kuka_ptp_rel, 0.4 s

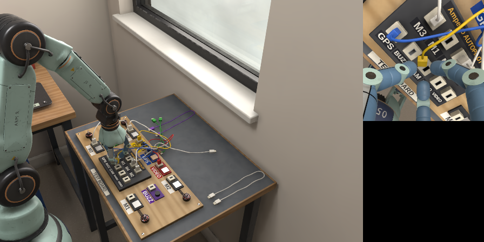R joints 6 5 135 7 29 76, 314 -26 77, 4 3 -100, 3 -100 -3, 21, tips 0 -18 147, 16 9 147, -17 9 146. Torso joints 228. Base. Camera -279 -744 934, 64 46 -61, 58 -81 0

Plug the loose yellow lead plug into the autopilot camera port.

PTP_REL {A1 -1.36, A2 0.97, A3 -0.46, A4 -0.98, A5 -0.43, A6 3.52}
GRIP(21.4)
